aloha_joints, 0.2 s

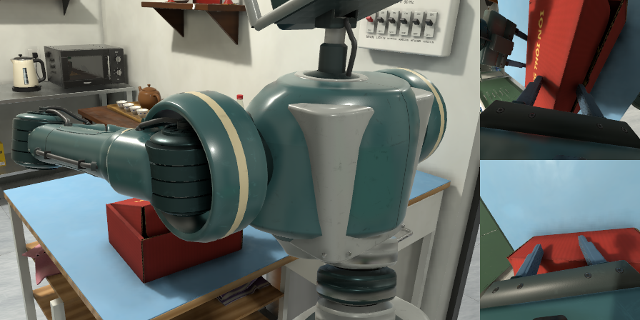R joints 73 10 -76 58 -98 77 -132, 572 -2 86, 2 30 -95, -6 -95 -30, 70. L joints 86 18 -102 128 42 -95 19, 388 16 145, 62 -3 -78, -78 5 -62, 66. Torso joints 405. Base. Camera -368 501 570, 72 -61 -33, -64 -77 3
[1.497, 0.310, -1.783, 2.239, 0.734, -1.664, 0.338, 0.60, 1.268, 0.180, -1.326, 1.013, -1.717, 1.342, -2.305, 0.63, 0.405, 0.000, 0.000, 0.000]

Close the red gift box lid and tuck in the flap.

[1.497, 0.316, -1.776, 2.234, 0.748, -1.653, 0.329, 0.60, 1.268, 0.178, -1.327, 1.012, -1.716, 1.344, -2.306, 0.63, 0.405, 0.000, 0.000, 0.000]
